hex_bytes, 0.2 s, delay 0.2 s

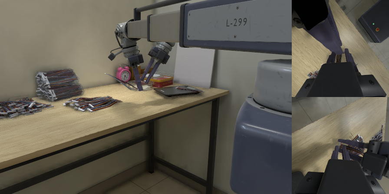R -4 181 1008, -50 84 -22, -84 -53 -13, 12. L -26 213 1002, 23 97 3, 15 -1 -99, 29. Camera 1040, 0 25 97, 100 0 0

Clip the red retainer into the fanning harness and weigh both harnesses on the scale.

8007FF800800800800DA480280080080A7E8802FE8
